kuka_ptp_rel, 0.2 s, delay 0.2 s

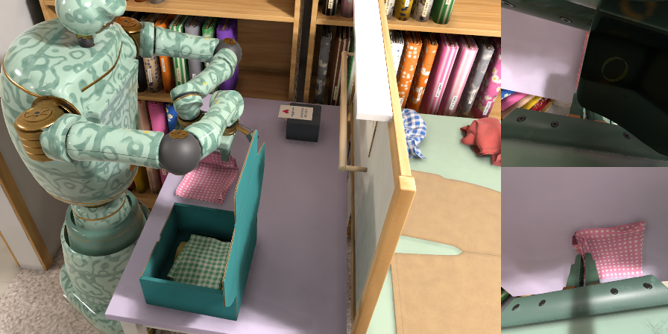R joints 103 8 -102 96 -108 82 68, 432 54 82, -8 16 -98, -10 -98 -15, 5. L joints 90 19 -91 126 125 -126 146, 337 63 84, 0 15 -99, -10 -98 -15, 6. Torso joints 249. Base. Camera 669 -945 944, -12 74 -66, 99 16 0

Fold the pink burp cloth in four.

R: PTP_REL {A1 -0.49, A2 2.61, A3 -0.22, A4 2.57, A5 -0.87, A6 -1.23, A7 0.57}
R: GRIP(0.0)
L: PTP_REL {A1 -0.44, A2 -2.88, A3 -0.32, A4 -2.18, A5 0.65, A6 -1.40, A7 1.69}
L: GRIP(5.0)
